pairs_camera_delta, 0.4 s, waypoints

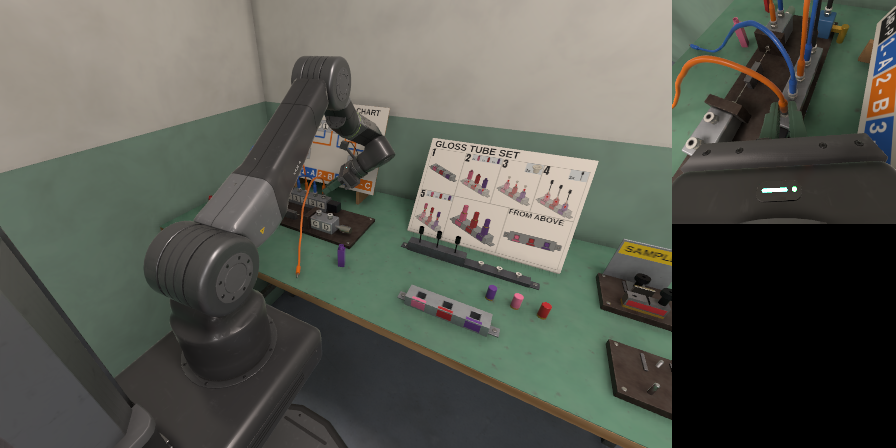R -32 -120 1054, -78 47 42, 11 -55 83, 11. Base. Camera 562, -2 -84 -54

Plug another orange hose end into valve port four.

position x=+0 y=+4 z=+4 rotation rx=-0.8 ry=+1.0 rz=-1.3 grip=-11 | base forward=+0 left=+0 turn_left=+0.0
